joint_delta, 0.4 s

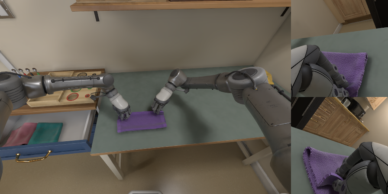R joints 75 35 -108 56 -20 77 47, 584 -76 812, -15 26 -95, -73 62 28, 0, tips 19 50 132, 23 62 136, 6 60 135, -11 55 131. L joints 68 51 -80 99 117 -62 -77, 547 136 804, 0 0 -100, 58 81 0, 3, tips 16 -39 135, 25 -56 136, 7 -60 136, -12 -60 132. Torso joints 702. Base. Head 0 46. Camera 138 0 1401, 69 0 -72, 0 -100 0

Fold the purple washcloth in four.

R500501500500500501501500t503529483i498476489m501489495r500500500 L496527492521493553560502t501497498i500490498m500497498r501496498
